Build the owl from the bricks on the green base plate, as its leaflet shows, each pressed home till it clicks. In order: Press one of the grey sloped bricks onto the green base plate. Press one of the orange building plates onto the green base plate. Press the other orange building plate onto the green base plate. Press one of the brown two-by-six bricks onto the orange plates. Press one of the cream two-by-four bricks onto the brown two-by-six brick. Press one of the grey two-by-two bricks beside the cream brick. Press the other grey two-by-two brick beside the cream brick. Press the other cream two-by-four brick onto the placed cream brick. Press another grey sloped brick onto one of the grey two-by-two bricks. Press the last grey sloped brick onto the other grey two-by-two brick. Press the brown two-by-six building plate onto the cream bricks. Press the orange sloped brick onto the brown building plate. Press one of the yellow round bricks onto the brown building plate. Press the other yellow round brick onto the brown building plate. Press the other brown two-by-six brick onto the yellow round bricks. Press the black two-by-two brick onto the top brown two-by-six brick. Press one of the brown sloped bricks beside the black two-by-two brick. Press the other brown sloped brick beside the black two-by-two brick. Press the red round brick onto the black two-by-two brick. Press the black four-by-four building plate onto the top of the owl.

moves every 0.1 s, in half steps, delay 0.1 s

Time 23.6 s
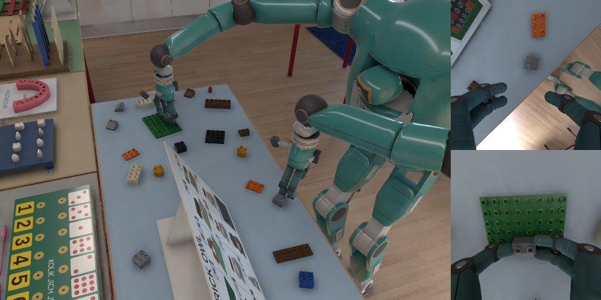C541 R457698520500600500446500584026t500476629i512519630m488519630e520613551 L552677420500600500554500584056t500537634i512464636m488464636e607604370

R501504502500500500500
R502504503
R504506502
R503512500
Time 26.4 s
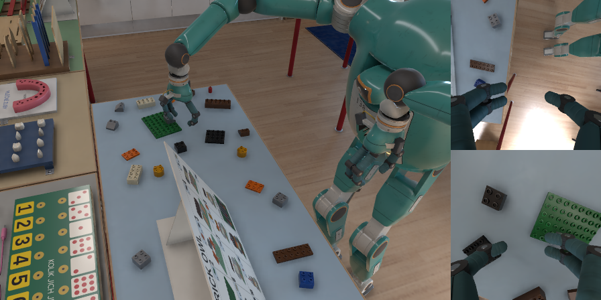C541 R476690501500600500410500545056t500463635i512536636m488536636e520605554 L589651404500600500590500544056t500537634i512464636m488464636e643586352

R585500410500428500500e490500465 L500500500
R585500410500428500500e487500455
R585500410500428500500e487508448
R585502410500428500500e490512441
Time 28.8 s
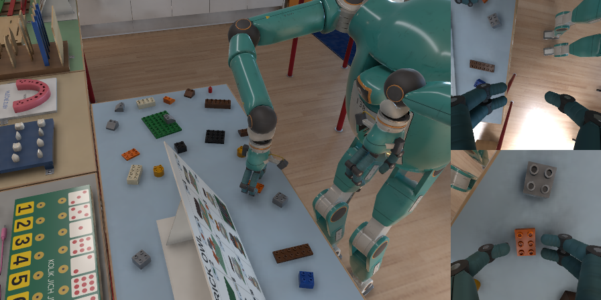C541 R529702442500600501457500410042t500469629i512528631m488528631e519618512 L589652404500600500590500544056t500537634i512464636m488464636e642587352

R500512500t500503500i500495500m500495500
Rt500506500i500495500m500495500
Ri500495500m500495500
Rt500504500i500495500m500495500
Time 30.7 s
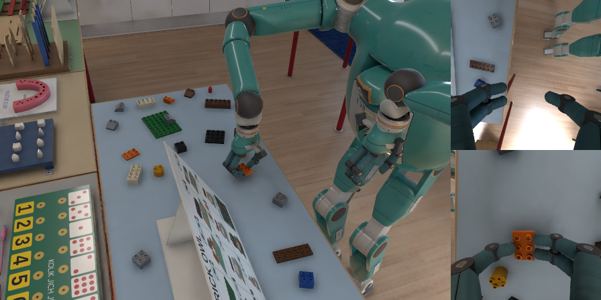C541 R519696459500600500412500452025t500476630i512518631m488518631e517611532 L589652404500600500590500544056t500537634i512464636m488464636e643586352

R447472577500588500500e504474578
R449484580502588499500e508480573
R448488579500586500500e512480568
R450496575500584500500e513484560
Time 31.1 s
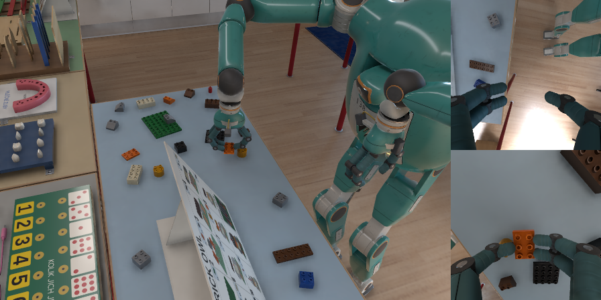C541 R507690477500600500401500517025t500476630i512518631m488518631e518606548 L589652404500600500590500544056t500537634i512464636m488464636e642586352

R458500565500572500500
R464500550500556500500
R476500535500538500500
R485500520500522500500
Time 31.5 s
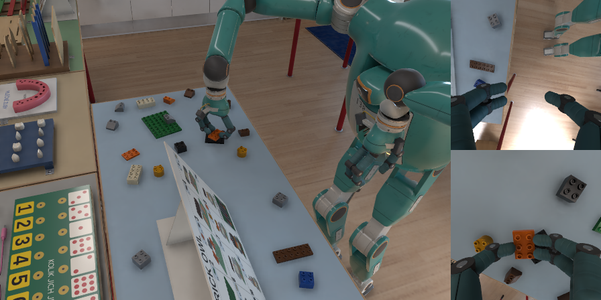C541 R498690490500600499422501563025t500476630i512518631m488518631e521604557 L589651404500600500590500544056t500537634i512464636m488464636e642587352

R494500509500510500500
hold
hold
B501500499
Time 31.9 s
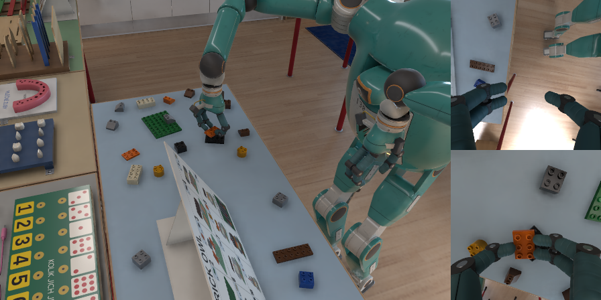C541 R497690492500600499427501568025t500476630i512518631m488518631e521604557 L589651404500600500590500544056t500537634i512464636m488464636e642587352

B507500495
B520499486
B534497476
B546496468
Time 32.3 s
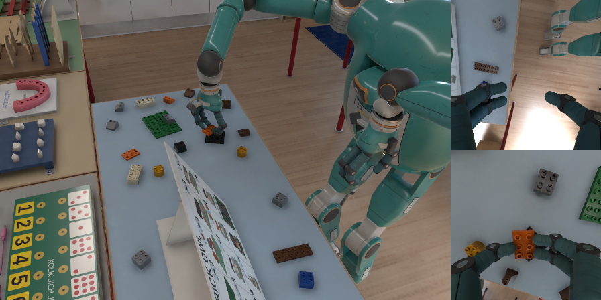C541 R491690494500600499429500571024t500477630i512518631m488518631e517604558 L580651403500600500592501540056t500537634i512464636m488464636e630587348

B554495463
B558495459
B559495458
B556495460
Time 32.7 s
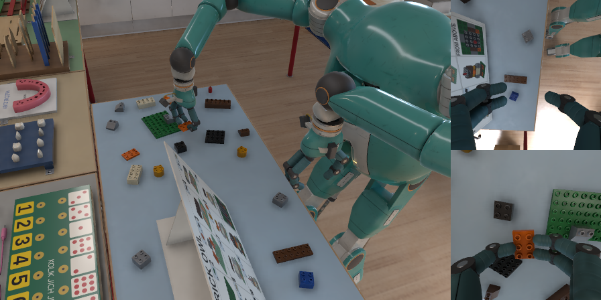C541 R470690501500600499438501579024t500477630i512518631m488518631e504604562 L547651399500600500596500529056t500537634i512464636m488464636e591587339

B550495465
B540496472
B528498480
B514499490
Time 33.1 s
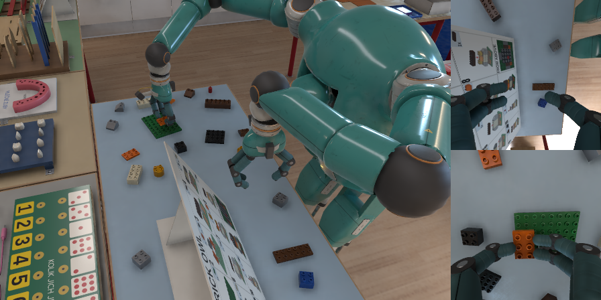C541 R455691508500600499446501584024t500477630i512518631m488518631e495604565 L522652400501600500598499520056t500537634i512464636m488464636e561587336

hold
hold
hold
hold
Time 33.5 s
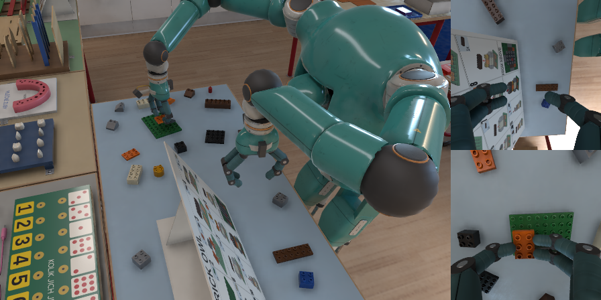C541 R455690508500600499446501584024t500477630i512518631m488518631e495604565 L522651400500600500598500520056t500537634i512464636m488464636e560587336

hold
hold
hold
R497510500499500498500
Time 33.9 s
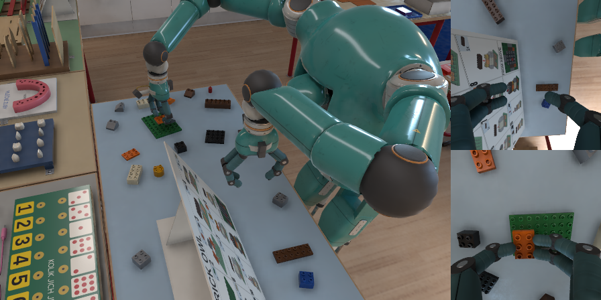C541 R455690508500600499446501584024t500477630i512518631m488518631e495604565 L522651400500600500598500520056t500537634i512464636m488464636e560587336

R494524499
R494534499497500500500
R497534500497500500500
R498526501
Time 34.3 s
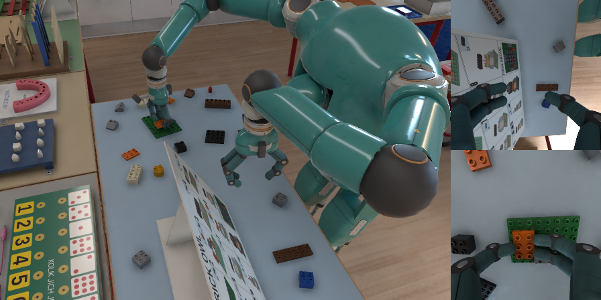C541 R454697508501600498446503584024t500477630i512518631m488518631e494608564 L522652400500600500598500520056t500537634i512464636m488464636e560587336

R498514501
R500506500
hold
hold
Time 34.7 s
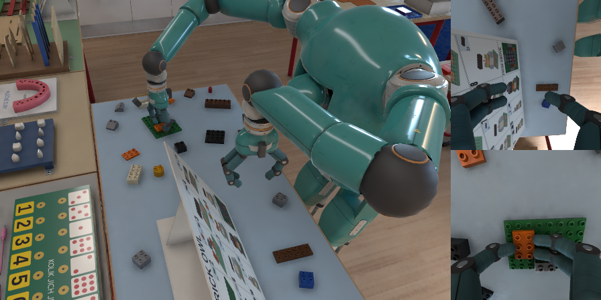C541 R454699508501600498446503584024t500477630i512518631m488518631e494609564 L522651400500600500598500520056t500537634i512464636m488464636e560587336

hold
R501502502
R502504503501500502500
R504504502
R503504500
R501504502
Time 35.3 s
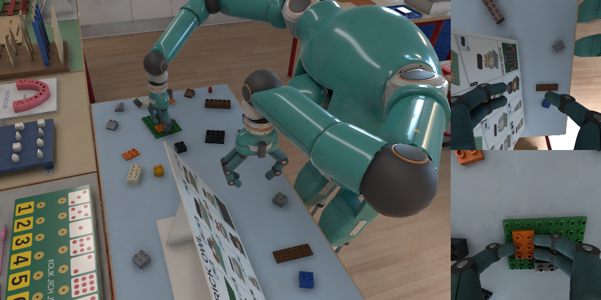C541 R454699508500600498446502584024t500477630i512518631m488518631e494609564 L522652400500600500598500520056t500537634i512464636m488464636e560587336

R502506503
R504510502
R504514502
R503518500502500499500
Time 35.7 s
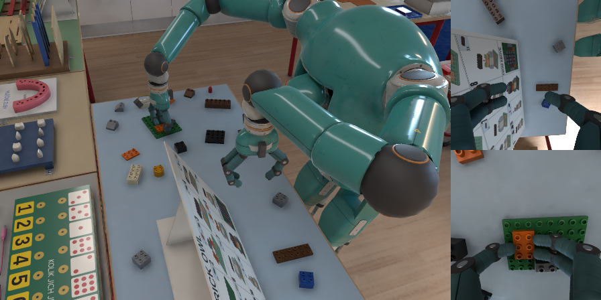C541 R454700508500600498446502584024t500477629i512518631m488518631e494609564 L522651400500600500598500520056t500537634i512464636m488464636e560587336

R503520500
hold
R501514502
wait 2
R500506500t500502500i500498500m500498500
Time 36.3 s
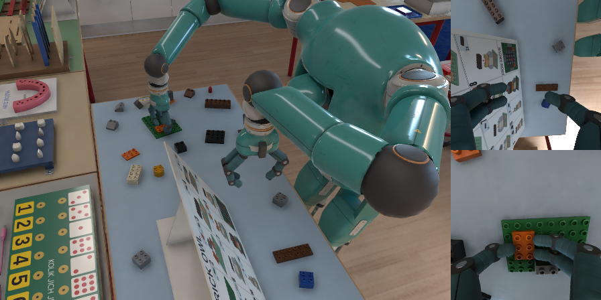C541 R454701508500600498446501584024t500477629i512518630m488518630e494610564 L522652400500600500598500520056t500537634i512464636m488464636e560587336

R500500500t500500501i500499500m500499500
R500498500t500498500i500502500m500502500
R500496500t500497500i500503500m500503500
Rt500495501i500505500m500505500
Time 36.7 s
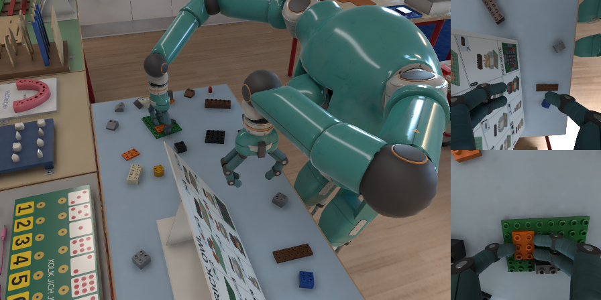C541 R454700508501600499446501584027t500475629i512519630m488519630e494610564 L522652400500600500598500520056t500537634i512464636m488464636e560587336

Rt500492500i500510500m500510500
R500498500t500491501
R500496500t500492501
Rt500494501m500503500
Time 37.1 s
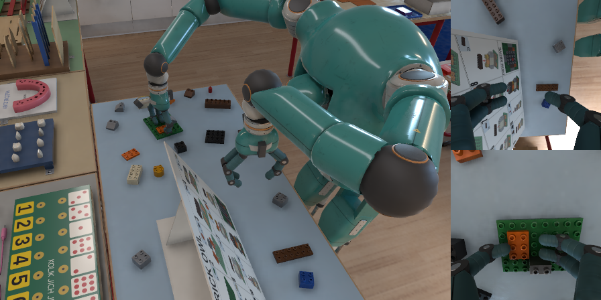C541 R454700508500600499446501584044t500466630i512528630m488528630e494609564 L522651400500600500598500520056t500537634i512464636m488464636e560587336

hold
Rt500499500
Rt500501499
Rt500500503i500506505m500506505
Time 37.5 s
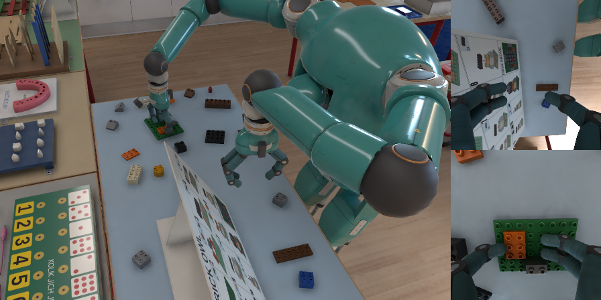C541 R454699508500600499446501584048t500464630i512529630m488529630e494609564 L522651400500600500598500520056t500537634i512464636m488464636e560587336

R498498501t500494513i500513514m500513514
R498496504t500486517
R496494505t500489514
R497502510t500490507i500507504m500507504
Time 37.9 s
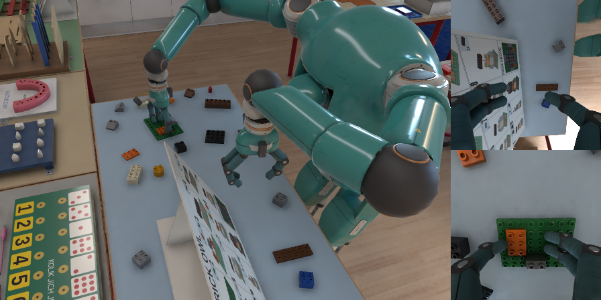C541 R454697509500600498446501584062t500461644i512540643m488539643e495608565 L522651400500600500598500520056t500537634i512464636m488464636e560586336

R499506506t500493502i500503501
R501506504t500495499i500501500m500501500
R501504502t500500496
R502498499t500500496i500499499
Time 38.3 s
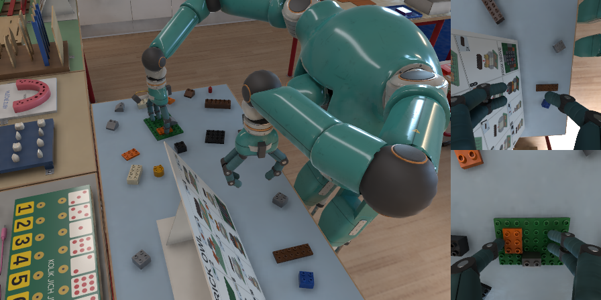C541 R453697510501600498446502584069t500456645i512543644m488542645e495608565 L522652400500600500598500520056t500537634i512464636m488464636e560587336

Rt500501497
R502498499
hold
hold
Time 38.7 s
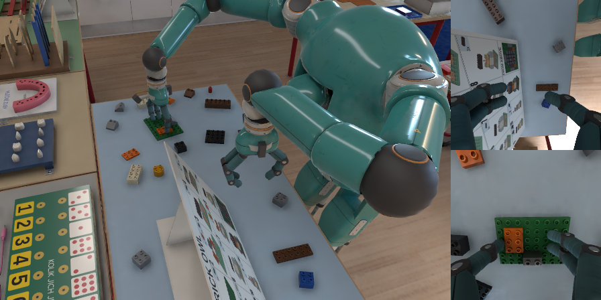C541 R454696510500600499446501584068t500457642i512542644m488542644e495608565 L522651400500600500598500520056t500537634i512464636m488464636e560587336

R500492500t500503497i500496494m500496494
R500484500t500508493i500488487m500488486
R500482500t500512487m500488487
R502486499t500508495i500501501m500501501
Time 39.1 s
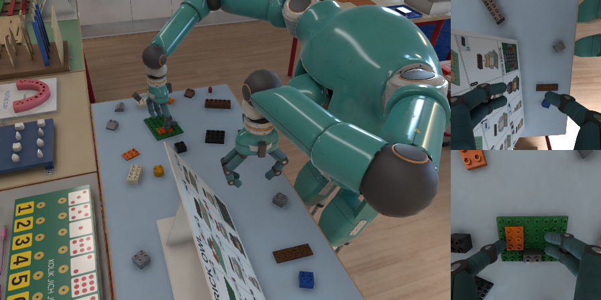C541 R454693510500600499446501584050t500465636i512531633m488532633e495606566 L522651400500600500598500520056t500537634i512464636m488464636e560587336

R506492488497502500500t500497501i500500497m500500497
R514498475496502498500t500499500i500498498m500498498
R522502465495504496500t500498497i500497495m500497495
R524500461494504495500t500504494i500498498m500498498e492500489
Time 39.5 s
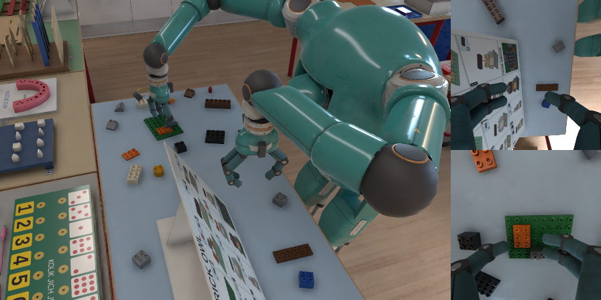C541 R457692505502600496448504585047t500466633i512530631m488530631e494607565 L522651400500600500598500520056t500537634i512464636m488464636e560587336

R520500463495504496500t500502497
R518502470495504496500t500504498i500498499m500498499
R510512483t500499501i500499500m500499500
R504522495t500500501i500498500m500498500
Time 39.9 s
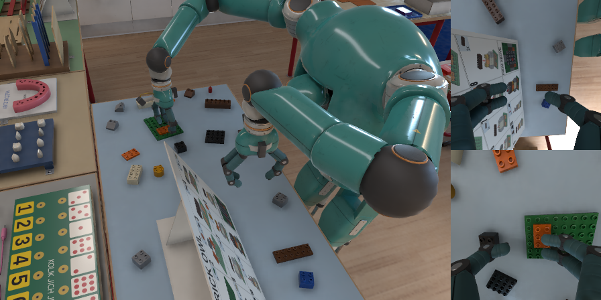C541 R460693498504600492450509586043t500469630i512529630m488529631e493607563 L522651400500600500598500520056t500537634i512464636m488464636e560587336

R500522500t500500499i500501500m500501500
R500518500t500501499i500501500m500501500
R500518500m500501500
R501520502
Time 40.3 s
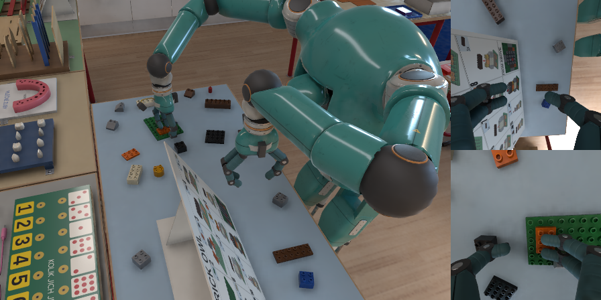C541 R460698498504600492450509586044t500469630i512529630m488530631e493610562 L522651400500600500598500520056t500537634i512464636m488464636e560587336

R501522502
R501524502
R500526503i500502502
R501528502i500502503
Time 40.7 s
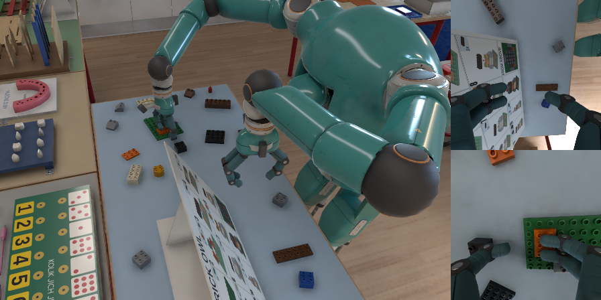C541 R460699499503600493450508586041t500469630i512527627m488527627e493611562 L522651400500600500598500520056t500537634i512464636m488464636e560587336

R507526495m500504505
R509522489m500505506
R509514489m500505507
R507504495i500503505m500505507
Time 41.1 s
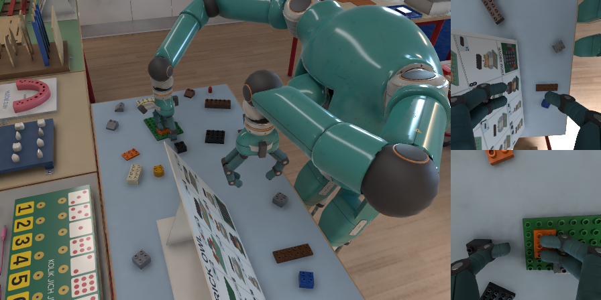C541 R460699498503600494450507586042t500469630i512528627m488528627e492611561 L522652400500600500598500520056t500537634i512464636m488464636e560587336

R503486500i500504506m500504507
R501472502i500505506m500504506
R500476503i500501502m500502503
Ri500498498m500498498
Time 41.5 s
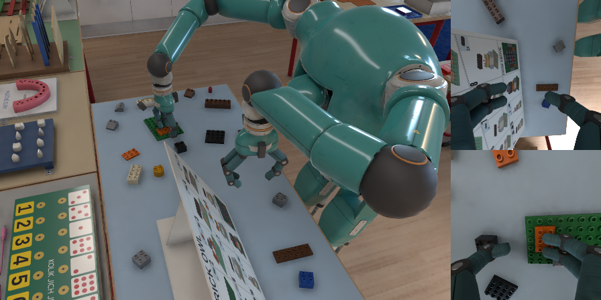C541 R460695498504600493450508586046t500469629i512533634m488533634e493609562 L522651400500600500598500520056t500537634i512464636m488464636e560587336

R500498500m500497497
Rm500498497
R499500498
R499504498m500500499
R498508497
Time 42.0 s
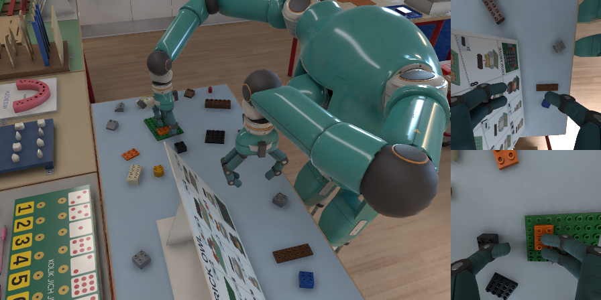C541 R460695498504600492450509586043t500469630i512530631m488530631e493609562 L522651400500600500598500520056t500537634i512464636m488464636e560587336

R499510498
R500512500
R502518499
R503524500
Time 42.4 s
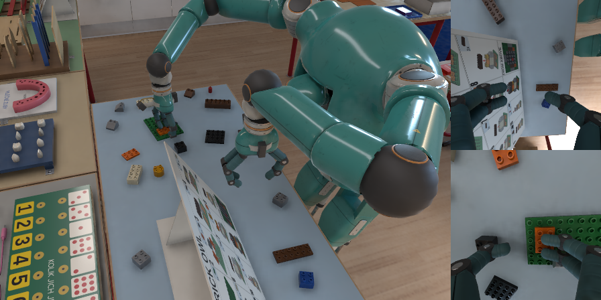C541 R460697498504600492450509586044t500469629i512530631m488530631e493611562 L522651400500600500598500520056t500537634i512464636m488464636e560587336

R501526502e498506494
R502530503
R502534503
R502534503m500502503
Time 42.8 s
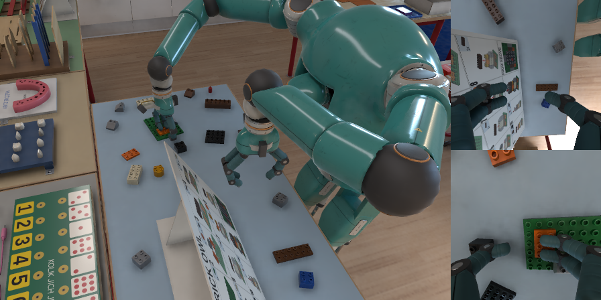C541 R460700499503600493450508586040t500469630i512526627m488526626e493611561 L522651400500600500598500520056t500537634i512464636m488464636e560586336

R507532495i500505506
R511528487i500507507
R510518490i500508508m500504506
R507504495m500504507
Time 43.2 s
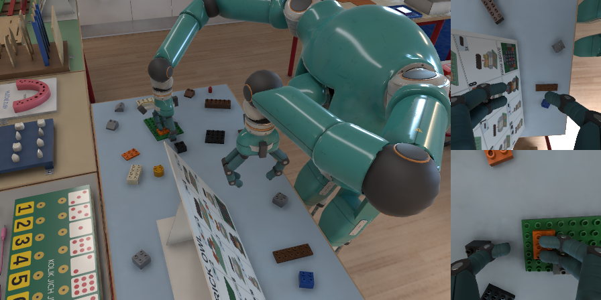C541 R460700498502600494450506587041t500469630i512527626m488527625e492611561 L522652400500600500598500520056t500537634i512464636m488464636e560587336

R504486499i500506508
R501472502i500506507m500505507
R500474503m500503503
Ri500498498m500499499
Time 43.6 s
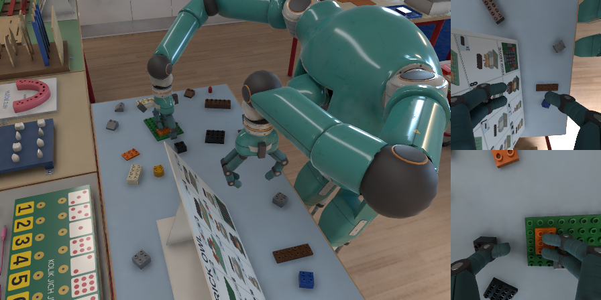C541 R460695498504600493450508586047t500469629i512534634m488532633e493609562 L522651400500600500598500520056t500537634i512464636m488464636e560587336

Ri500496496m500497497
Ri500496496
R497500500t500497502i500504502m500505503
R491500491500498500500t500494505i500506505m500506505
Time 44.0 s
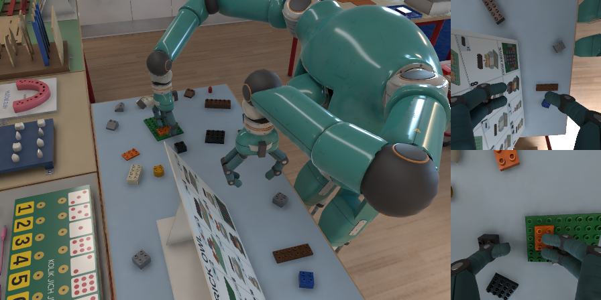C541 R460695498504600492450509586044t500469630i512530631m488530631e493609562 L522651400500600500598500520056t500537634i512464636m488464636e560586336

R482498481501494502500
R464498467504490502500
R445498451504488502500
R426498435505484504500
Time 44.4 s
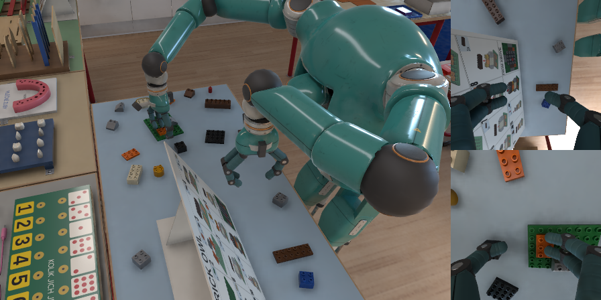C541 R454694493504600494445507583056t500463635i512536636m488536636e488611553 L522651400500600500598500520056t500537634i512464636m488464636e560586336

R418498426506480505500e462514395
R424500431505482504500e470510396
R438500444505484504500
R456500463502490503500
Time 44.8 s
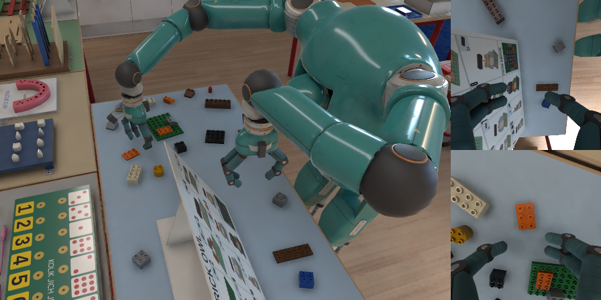C541 R437694478502600499435502576056t500463635i512536636m488536636e482614531 L522652400500600500598500520056t500537634i512464636m488464636e560587336

R474500477502494503500
R489502491
hold
R498502501498500501500
